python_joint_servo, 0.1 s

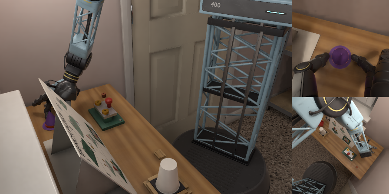R joints 26 80 -30 93 -51 -46 134, 636 -515 744, 56 -13 -82, -20 -98 1, 66, tips 0 -46 176, 30 122 159, 0 43 178, -30 123 158. Torso joints 676. Base. Camera 1122 295 1392, -69 -49 -53, -57 82 -1
arm.servo_j([0.445, 1.403, -0.522, 1.618, -0.895, -0.800, 2.331])
arm.gripper.move(0.066)
arm.move_thumb(0.000, -0.046, 0.176)
arm.move_index(0.030, 0.122, 0.159)
arm.move_middle(0.000, 0.043, 0.178)
arm.move_ring(-0.030, 0.123, 0.158)
torso.move(0.676)
base.move(0.000, 0.000, 0.000)

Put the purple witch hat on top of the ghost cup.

arm.servo_j([0.443, 1.403, -0.522, 1.618, -0.891, -0.798, 2.329])
arm.gripper.move(0.058)
arm.move_thumb(0.000, -0.041, 0.176)
arm.move_index(0.030, 0.125, 0.157)
arm.move_middle(0.000, 0.039, 0.178)
arm.move_ring(-0.030, 0.125, 0.157)
